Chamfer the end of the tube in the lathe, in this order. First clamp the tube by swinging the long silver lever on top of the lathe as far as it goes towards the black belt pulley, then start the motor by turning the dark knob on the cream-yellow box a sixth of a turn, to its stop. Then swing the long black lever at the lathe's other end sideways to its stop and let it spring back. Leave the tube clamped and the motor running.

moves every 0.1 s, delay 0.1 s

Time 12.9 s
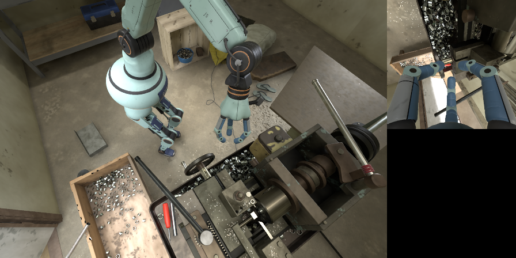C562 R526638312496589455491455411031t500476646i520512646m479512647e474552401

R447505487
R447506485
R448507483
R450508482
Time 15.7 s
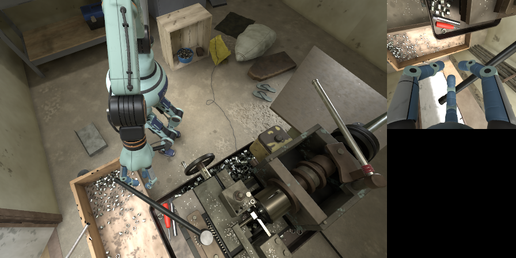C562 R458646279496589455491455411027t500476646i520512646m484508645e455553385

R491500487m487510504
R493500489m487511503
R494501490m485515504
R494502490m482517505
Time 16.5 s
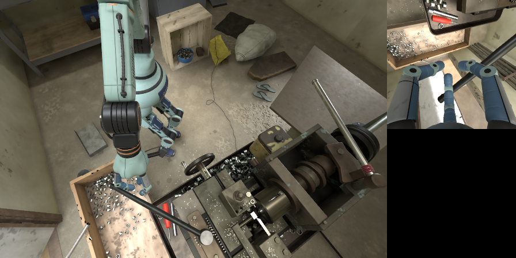C562 R455645274494589455490454412025t500476646i520512646m486500643e454555381

Rm474529506
Rm473530506
R494502492m472532505
R494502493t500492500i507504500m464537502
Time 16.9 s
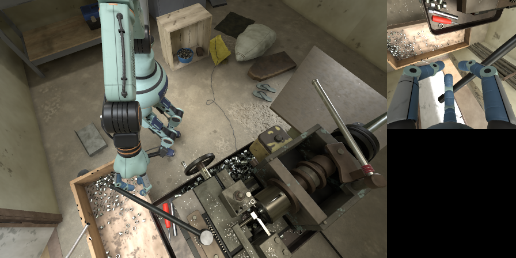C562 R455646274494589455490454412026t500476646i520512646m485502644e454555381

R496502497t500480500i517510500m450545496
R500501503t500473500i524514500m444549492
R506500511m448548490
R512499517m458542489
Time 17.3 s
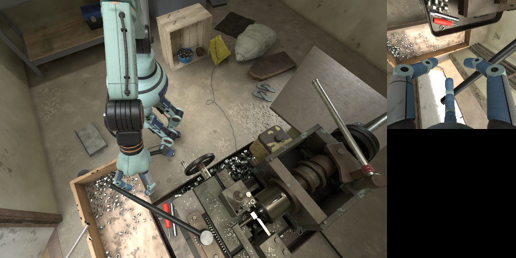C562 R457646277494589455490454412061t500458647i534520647m468513646e455554383

R519500522m472533489
R526499526m482523491
R530498530m495514495
R531497529m503505500
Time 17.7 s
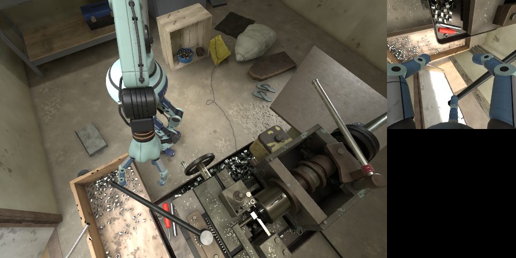C562 R465646287495589455490454412109t500447646i545526647m433548640e457550391

R530495527m510497504
R527488524m514491506
R519476519m516487507
R513467513m515482505
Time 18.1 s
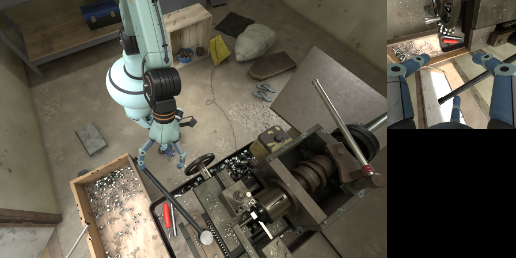C562 R478643298495589454491454412106t500447646i545526647m439551641e459547401

R508466508m511484503
R505472504m506486502
R503480502
R501488501m501495500
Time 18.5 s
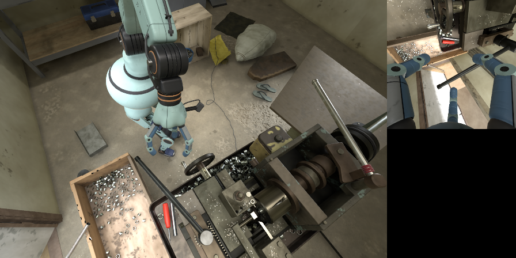C562 R482629302496589455491454411091t500447646i545526647m454531646e457544408

R500495501m500498500
hold
hold
hold
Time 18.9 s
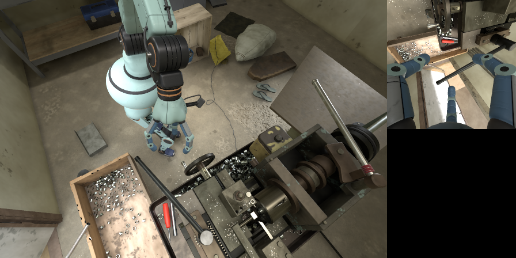C562 R482626303496589455491455411089t500447646i545526647m454527647e457544409

hold
hold
hold
hold
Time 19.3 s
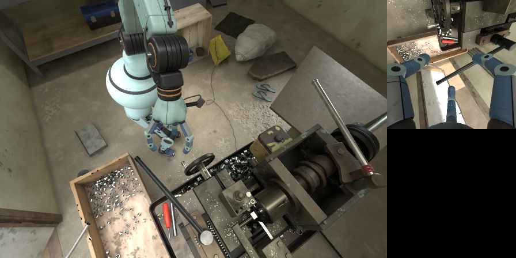C562 R482626303496589455491455411089t500447646i545526647m454527647e457544409

hold
hold
hold
hold
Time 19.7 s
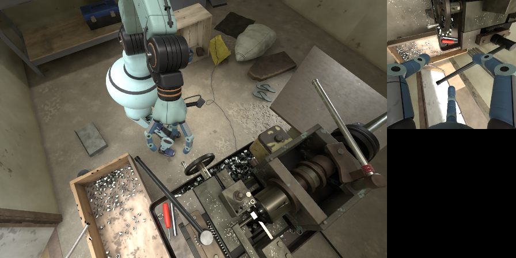C562 R482626303496589455491455411089t500447646i545526647m454527647e457544409

hold
hold
hold
hold
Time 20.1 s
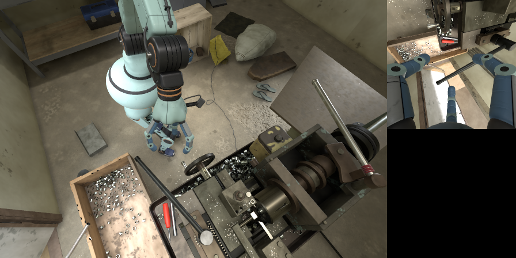C562 R482626303496589455491455411089t500447646i545526647m454527647e457544409

hold
hold
hold
hold
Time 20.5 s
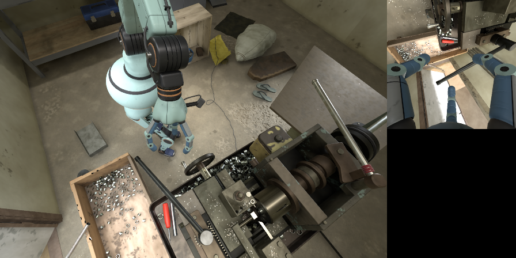C562 R482626303496589455491455411089t500447646i545526647m454527647e457544409

hold
hold
hold
hold
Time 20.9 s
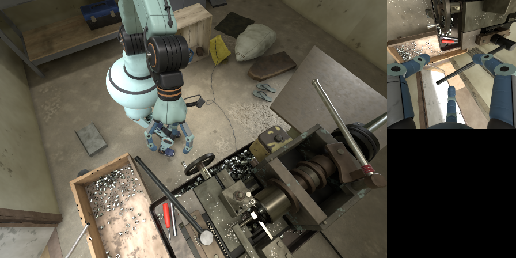C562 R482626303496589455491455411089t500447646i545526647m454527647e457544409

done
